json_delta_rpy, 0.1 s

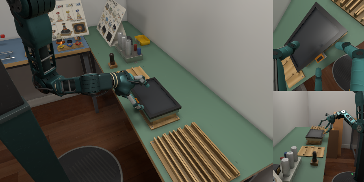R 311 -206 115, 55 -18 -82, -82 6 -57, 99, tips 0 -62 153, 49 28 153, -48 28 153. Base. Camera -116 -620 643, 54 54 -64, 70 -71 -1

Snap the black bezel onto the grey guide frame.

{"arm": {"position": {"x": 6.3, "y": -5.1, "z": 0.7}, "rotation": {"roll": -0.3, "pitch": 3.9, "yaw": 1.5}, "grip": 0.89, "thumb": {"thumb_x": 0.0, "thumb_y": -5.7, "thumb_z": 0.0}, "index": {"index_x": 5.2, "index_y": 2.0, "index_z": 0.2}, "middle": {"middle_x": -5.0, "middle_y": 2.9, "middle_z": 0.2}}}
